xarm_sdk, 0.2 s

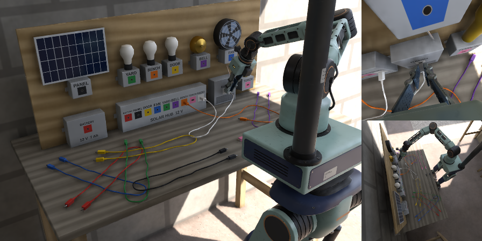R 648 -273 83, 51 -1 -86, -1 -100 0, 15. Base. Camera -566 803 684, 76 -50 -43, -56 -83 -3
arm.set_servo_cartesian([648.1, -273.0, 82.7, 179.9, -30.8, -0.6])
arm.set_gripper_position(91)
base.move(0.0, 0.0, 0.0)

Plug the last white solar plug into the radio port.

arm.set_servo_cartesian([663.1, -273.4, 82.8, 180.0, -31.6, -0.6])
arm.set_gripper_position(0)
